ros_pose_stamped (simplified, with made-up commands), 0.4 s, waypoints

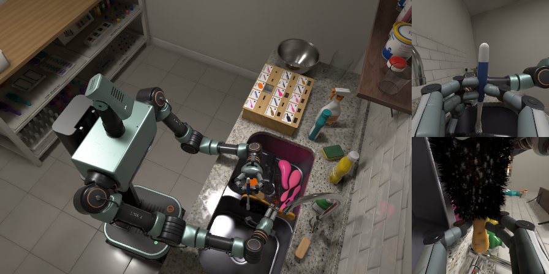R 708 37 988, 22 90 -37, 3 38 93, 21, tips 0 -21 145, 12 19 146, -12 15 146. L 580 35 1106, 7 -96 27, -97 -12 -19, 7, tips 0 14 129, 12 -10 131, -12 -9 131. Base. Camera 528 -468 2193, -15 53 -84, 94 33 4
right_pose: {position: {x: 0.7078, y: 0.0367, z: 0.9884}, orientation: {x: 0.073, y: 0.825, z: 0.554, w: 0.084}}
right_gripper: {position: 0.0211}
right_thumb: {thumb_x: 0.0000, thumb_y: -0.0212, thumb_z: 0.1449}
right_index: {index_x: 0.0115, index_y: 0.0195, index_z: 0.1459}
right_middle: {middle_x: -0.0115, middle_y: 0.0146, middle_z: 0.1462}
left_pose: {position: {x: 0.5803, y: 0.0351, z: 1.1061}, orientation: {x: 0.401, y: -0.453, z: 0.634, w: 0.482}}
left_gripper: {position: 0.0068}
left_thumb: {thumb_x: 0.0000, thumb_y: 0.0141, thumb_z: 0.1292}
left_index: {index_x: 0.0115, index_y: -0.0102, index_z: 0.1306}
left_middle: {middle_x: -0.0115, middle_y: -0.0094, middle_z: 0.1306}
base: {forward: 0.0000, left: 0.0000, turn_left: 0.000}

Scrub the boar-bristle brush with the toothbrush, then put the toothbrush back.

right_pose: {position: {x: 0.7064, y: 0.0366, z: 0.9897}, orientation: {x: 0.072, y: 0.825, z: 0.554, w: 0.084}}
right_gripper: {position: 0.0065}
right_thumb: {thumb_x: 0.0000, thumb_y: 0.0081, thumb_z: 0.1310}
right_index: {index_x: 0.0115, index_y: -0.0023, index_z: 0.1369}
right_middle: {middle_x: -0.0115, middle_y: -0.0117, middle_z: 0.1328}
left_pose: {position: {x: 0.5709, y: 0.0318, z: 1.0981}, orientation: {x: 0.398, y: -0.454, z: 0.638, w: 0.478}}
left_gripper: {position: 0.0000}
left_thumb: {thumb_x: 0.0000, thumb_y: -0.0008, thumb_z: 0.1174}
left_index: {index_x: 0.0115, index_y: 0.0003, index_z: 0.1258}
left_middle: {middle_x: -0.0115, middle_y: 0.0015, middle_z: 0.1238}
base: {forward: -0.0002, left: -0.0004, turn_left: -0.001}
